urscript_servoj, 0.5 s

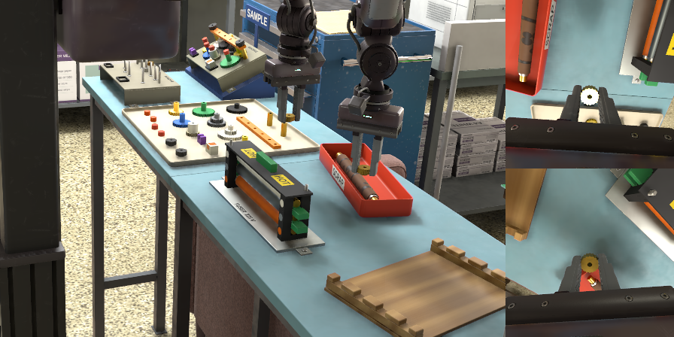R joints 97 27 -123 93 -60 5 -69, 493 -136 134, 1 0 -100, -70 71 0, 23. L joints 93 33 -115 96 -67 0 62, 480 151 142, 0 0 -100, -100 1 0, 23. Torso joints 932. Base. Camera -332 -1357 706, 41 83 -37, 91 -41 6
servoj([1.7012, 0.4736, -2.1382, 1.6201, -1.0484, 0.0794, -1.2098]) # right
rq_move(202) # right
servoj([1.6316, 0.5773, -2.0036, 1.6766, -1.1626, 0.0016, 1.0836]) # left
rq_move(202) # left
set_torso([0.932])
set_base([0.000, 0.000, 0.0000])

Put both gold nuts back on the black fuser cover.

servoj([1.7431, 0.5918, -2.1305, 2.0012, -1.0859, -0.0650, -0.9929]) # right
rq_move(254) # right
servoj([1.6253, 0.6457, -1.9991, 2.0884, -1.2005, -0.1565, 1.3971]) # left
rq_move(255) # left
set_torso([0.930])
set_base([0.000, 0.000, 0.0002])
